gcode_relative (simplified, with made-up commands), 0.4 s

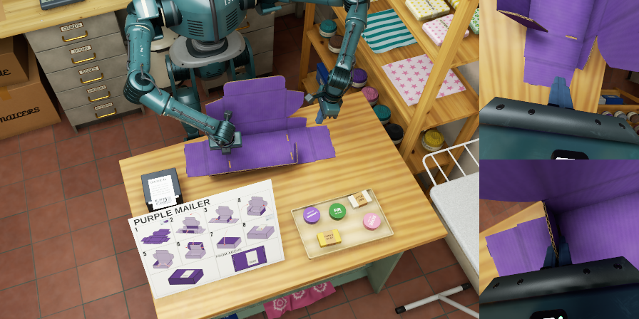R 438 -60 897, -34 7 -94, 19 98 1, 3. L 484 271 986, -2 -22 -98, -99 15 -1, 0. Base. Camera 1464 -265 2442, -52 13 -84, 29 96 -3

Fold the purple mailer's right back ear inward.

T1 G91 G1 X0.0 Y0.0 Z0.0 A0.0 B0.0 C0.0 S0.0
T2 G91 G1 X-80.5 Y-16.8 Z-37.3 A-12.2 B2.4 C-0.3 S0.2
